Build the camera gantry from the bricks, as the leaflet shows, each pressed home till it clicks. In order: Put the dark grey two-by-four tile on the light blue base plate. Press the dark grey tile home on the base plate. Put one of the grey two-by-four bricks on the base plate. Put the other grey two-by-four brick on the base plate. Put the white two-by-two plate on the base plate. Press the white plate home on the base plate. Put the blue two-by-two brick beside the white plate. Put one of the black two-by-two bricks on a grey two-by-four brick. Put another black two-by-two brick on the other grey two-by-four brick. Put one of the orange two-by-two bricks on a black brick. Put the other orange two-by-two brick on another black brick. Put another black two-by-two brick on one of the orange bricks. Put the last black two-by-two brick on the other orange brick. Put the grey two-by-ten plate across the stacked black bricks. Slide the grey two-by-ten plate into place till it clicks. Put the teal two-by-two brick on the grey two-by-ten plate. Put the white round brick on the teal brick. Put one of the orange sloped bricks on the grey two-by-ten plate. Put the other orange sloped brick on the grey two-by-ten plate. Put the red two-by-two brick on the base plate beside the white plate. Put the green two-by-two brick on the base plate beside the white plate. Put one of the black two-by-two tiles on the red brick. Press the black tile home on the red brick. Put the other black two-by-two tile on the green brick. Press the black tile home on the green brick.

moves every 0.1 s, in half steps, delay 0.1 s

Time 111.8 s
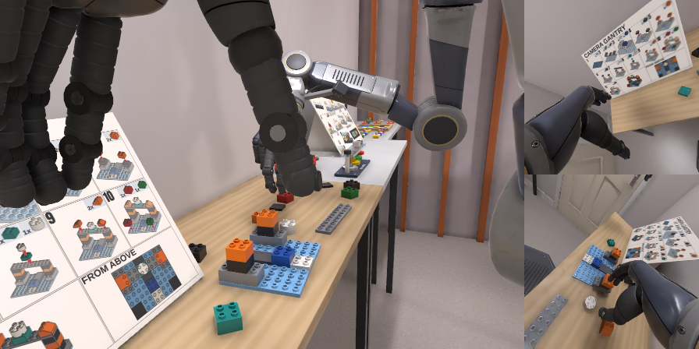C514 R507545416498600500455499411054t515511624i524581625m506581626r490541562l478539556e584522420 L487507292500600500598500481096t515512623i521394624m504394625r487393622l472396602e547522298

R562510584501520497500e491506447
R562512584501520497500r500500502e486504465
R566512582501520497500r500500502l501500501
R565510585501520497500
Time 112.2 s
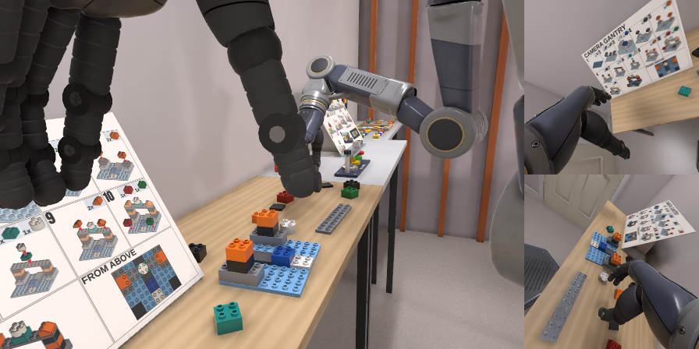C514 R520547434499600500442499419055t515511624i524582625m506581626r490541564l478539558e583523408 L487507292500600500598500481096t515512623i521394624m504394625r487393622l472396602e546522298

R565510585502520499500
R564510583500520500500r500499501e496500521
R561510582500520500500
R560510580501520497500
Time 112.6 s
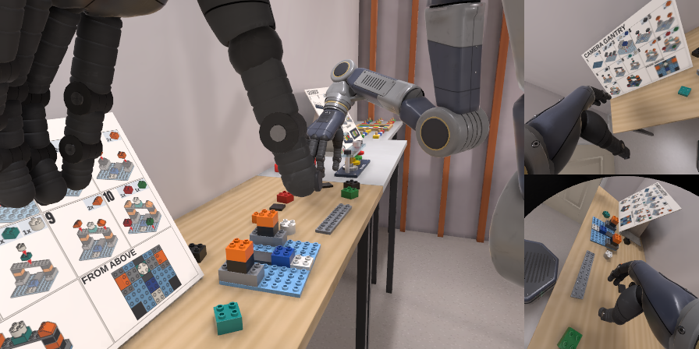C514 R535549453499600500430499429055t515511624i524582625m506581626r490541565l479539559e583523411 L487507292500600500598500481096t515512623i521394624m504394625r487393622l472396602e546522298

R564512583501522497500
R561514582502520499500
R555518574502518499500
R548524562500516500500
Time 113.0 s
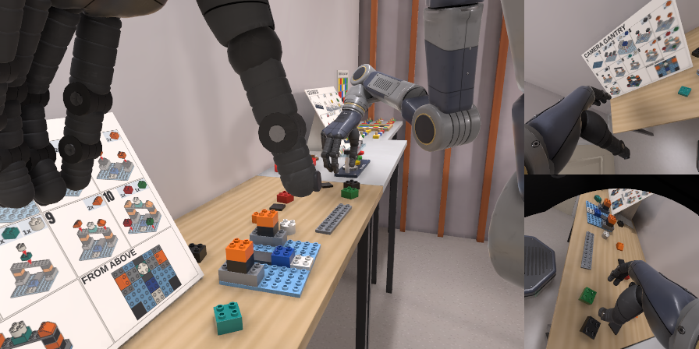C514 R549552473500600500418500442055t515511624i524582625m506581626r490540566l479539559e586521423 L487507292500600500598500481096t515512623i521394624m504394625r487393622l472396602e546522298

R532526541500512500500
R517524519
R507516506
R502508499502500499500
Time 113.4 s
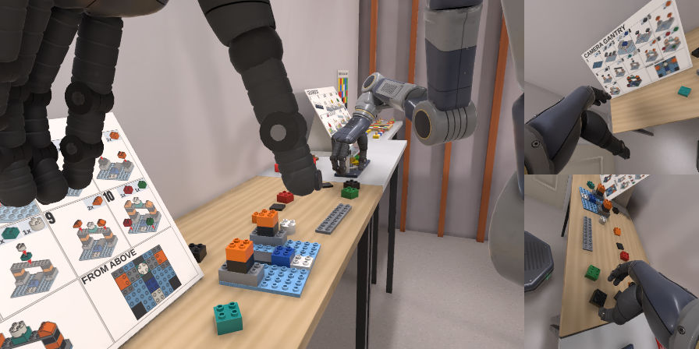C514 R555557481500600499415499448055t515511624i524582625m506581626r490540566l479539559e587520426 L487507292500600500598500481096t515512623i521394624m504394625r487393622l472396602e546522298

hold
hold
hold
R502500499
hold
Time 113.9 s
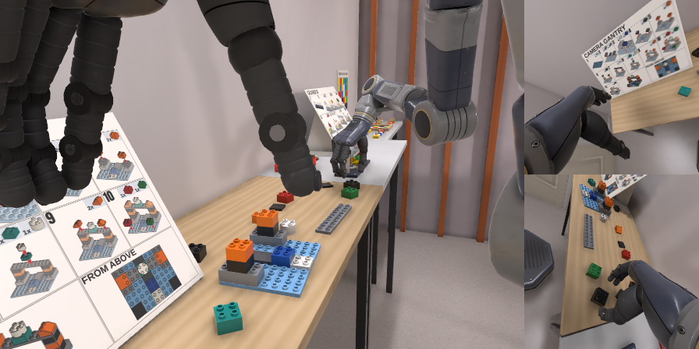C514 R555559481500600500415500448055t515511624i524582625m506581626r490540566l479539559e587520425 L487507292500600500598500481096t515512623i521394624m504394625r487393622l472396602e546522298

hold
hold
R503514497t500505500i500495500m500495500
R505530496e486504489
R505534496t500505500i500495500m500495500e481504491
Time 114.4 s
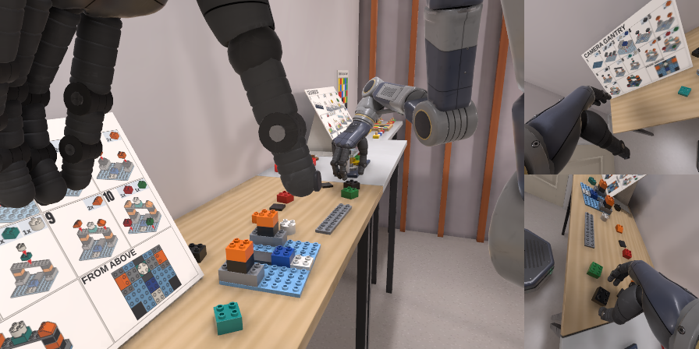C514 R555561481500600500415500448050t515514624i524579625m506579626r490540566l479539559e587520425 L487507292500600500598500481096t515512623i521394624m504394625r487393622l472396602e546522298

R501530497t500504500i500495500m500494500
R502518499t500504500i500495500m500494500
R502506499t500504500i500495500m500494500
Rt500504500i500495500m500494500
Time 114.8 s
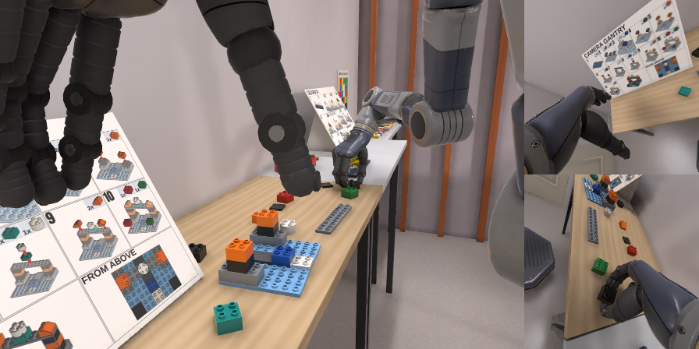C514 R555567481500600500415500448037t515519624i524572625m506571626r490540566l479539559e584521424 L487507292500600500598500481096t515512623i521394624m504394625r487393622l472396602e546522298

Rt500504500i500495500m500494500
Rt500504500i500495500m500494500
Rt500505500i500495500m500494500
Rt499500500i500495500m500500499
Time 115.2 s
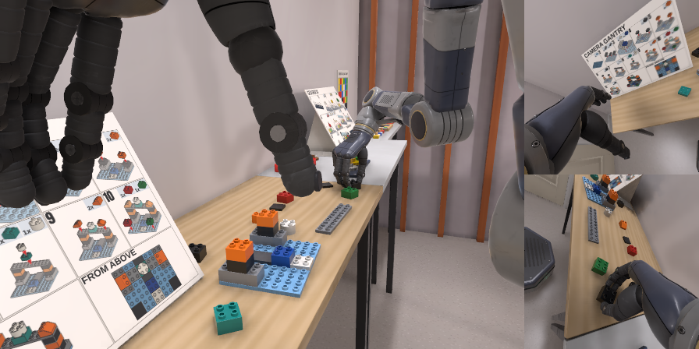C514 R555567481500600500415500448029t516522625i524567625m506566626r490540566l479539559e584521424 L487507292500600500598500481096t515512623i521394624m504394625r487393622l472396602e546522298

R502494499t500507498i499497499m500496498
R502476499t501521494i498492497m500490495r500501498l500500498
R499456494t503534488i498487495m500484493r500500497
R483444473501494502500t504536487i498484494m499482492r500500497l501500497
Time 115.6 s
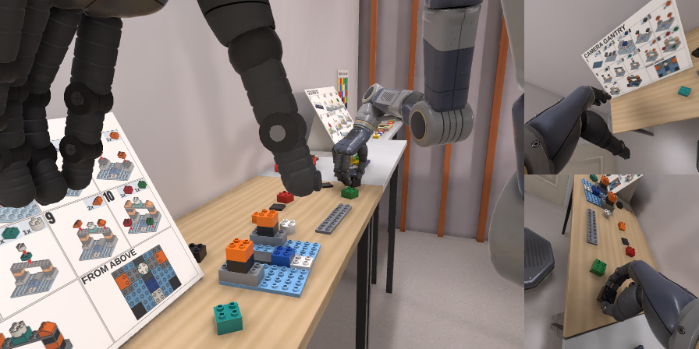C514 R555562480500600500414500448026t515524624i523565625m507565625r490540564l479540558e584521424 L487507292500600500598500481096t515512623i521394624m504394625r487393622l472396602e546522298

R463444448500488500500r500500497
R451456430500482500500t504534487r500500497l501501498
R445472422500480500500r500500497l500500498e496506462
R443480418498480501500r500500497l500500498e500504461
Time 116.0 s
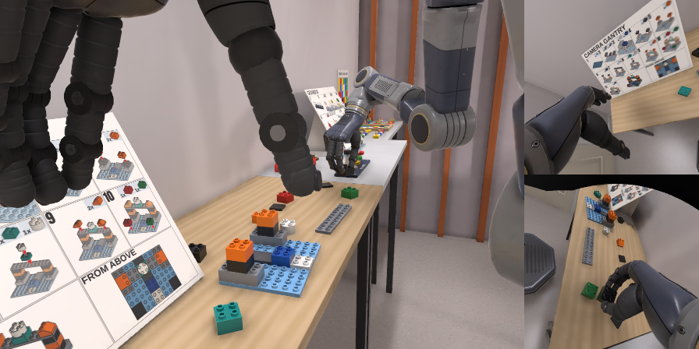C514 R545552466500600501422501438025t516524624i523565625m505564625r490540561l479540555e582522417 L487507292500600500598500481096t515512623i521394624m504394625r487393622l472396602e546522298

R442484416498480501500
R441486417498478501500t503534487r500501497l500501498
R441488417498480501500
R441488417500480500500
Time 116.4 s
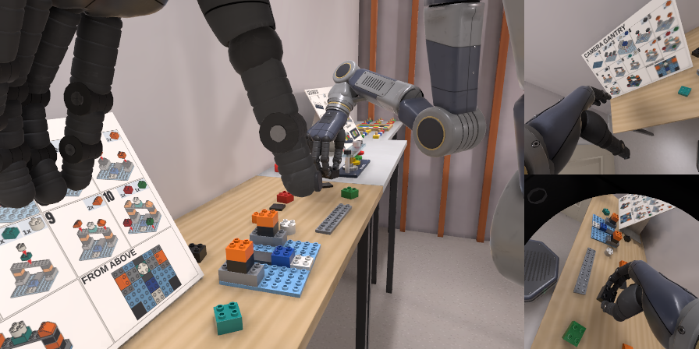C514 R533549450500600500431500428025t516524624i523565625m505564625r490541558l479540553e581523410 L487507292500600500598500481096t515512623i521394624m504394625r487393622l472396602e547522298

R441486417500480500500r499501499l500501499
R441486419499480503500
R441486419499480503500
R441486417498480501500r500502499l500500499
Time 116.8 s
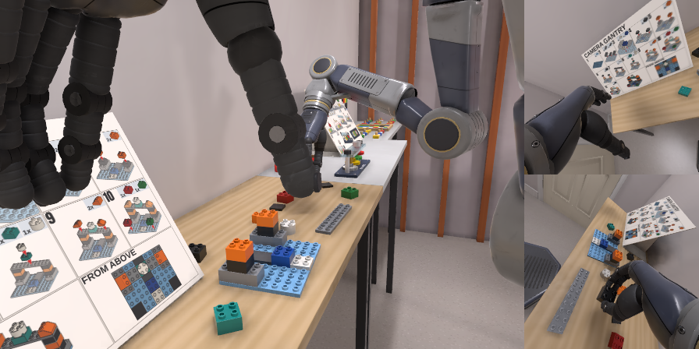C514 R519546432500600500443500418025t516524624i523565625m505564625r490542557l478542552e581523407 L487507292500600500598500481096t515512623i521394624m504394625r487393622l472396602e547522298

R441486417498478501500e497498543
R441488419501478502500e491496557
R442490421501480502500
R444496424498482501500
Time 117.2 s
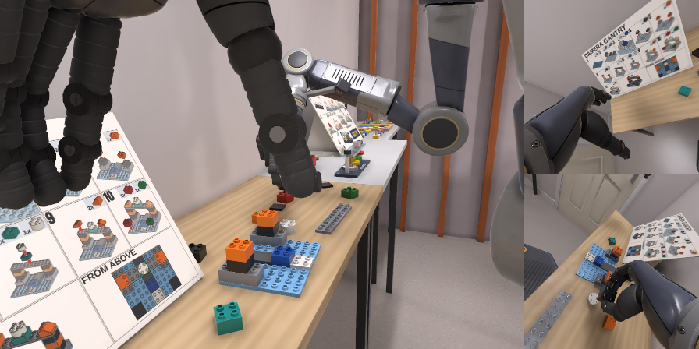C514 R506544413500600501458501409025t516524624i523565625m505564625r490543556l478542551e580522416 L487507292500600500598500481096t515512623i521394624m504394625r487393622l472396602e547522298

R451504435498484501500
R468516458499490503500
R484522479499496503500
R495516494
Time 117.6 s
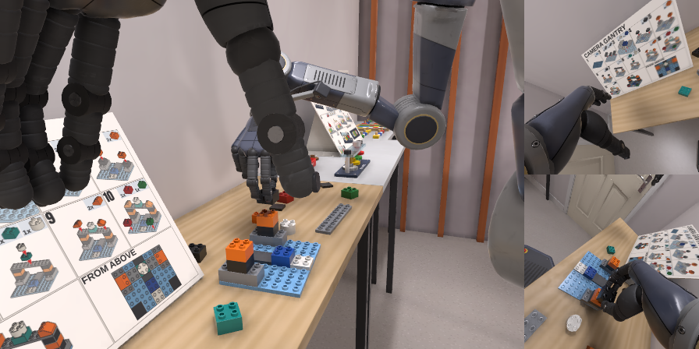C514 R497546401500600501467501406025t516524624i523565625m505564625r490543556l478542551e573520426 L487507292500600500598500481096t515512623i521394624m504394625r487393622l472396602e547522298

R500506500
R503502501
Rt502534487m500483493
R501500502
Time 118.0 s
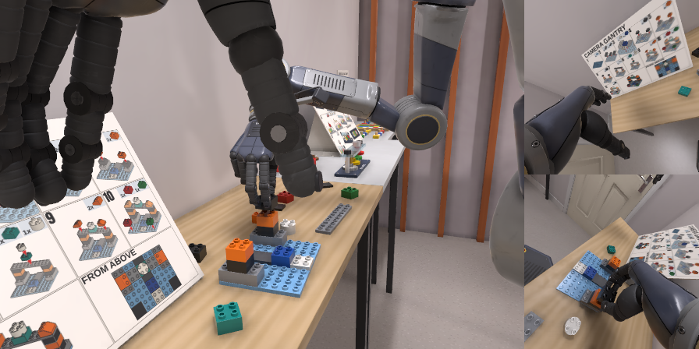C514 R496547400500600500467500405025t516524624i523565625m506564625r490543556l478542551e573521425 L487507292500600500598500481096t515512623i521394624m504394625r487393622l472396602e547522298

hold
hold
hold
R503504501500494500500
R503510501500490500500
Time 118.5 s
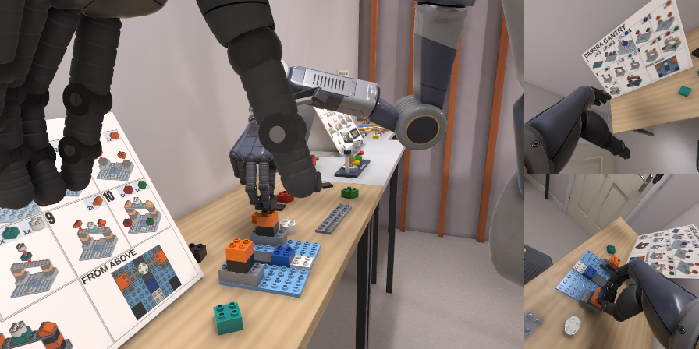C514 R496548400500600500468500405025t515525624i523565625m506565626r490543556l478542551e573520426 L487507292500600500598500481096t515512623i521394624m504394625r487393622l472396602e547522298

R502512499
R501508497
R500504500
R499502503
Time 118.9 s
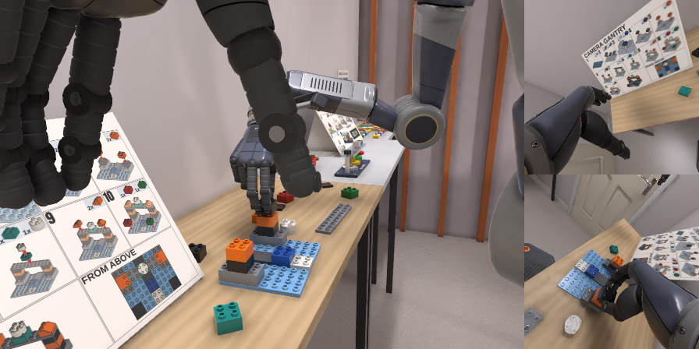C514 R496550400500600500471500404025t515525624i523565625m506565626r490543556l478542551e573520426 L487507292500600500598500481096t515512623i521394624m504394625r487393622l472396602e547522298

R502502505
R507502506
R507502501
R507502497500498500500
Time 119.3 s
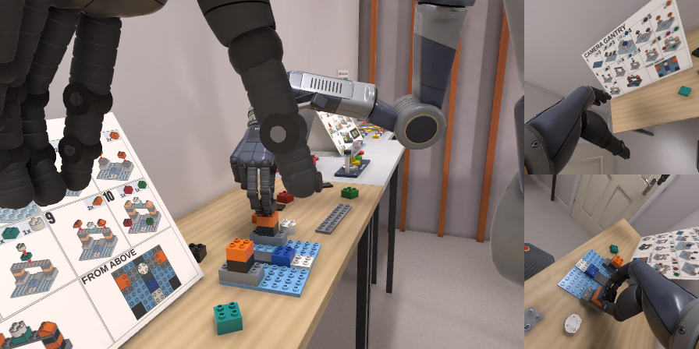C514 R496550401500600500471500404025t515525624i523565625m506565625r490543556l478542551e573520426 L487507292500600500598500481096t515512623i521394624m504394625r487393622l472396602e547522298

R504502494
R499502494
R497502499
R499504503
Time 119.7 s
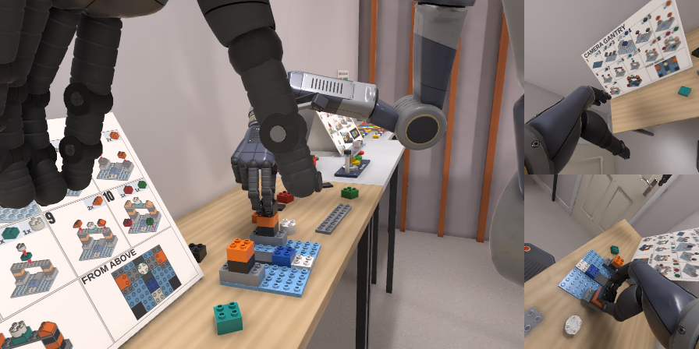C514 R496550400500600500472500404025t515524624i523565625m506565625r490543556l478542551e573520426 L487507292500600500598500481096t515512623i521394624m504394625r487393622l472396602e547522298

R502512504
R503520503
R503518501
hold
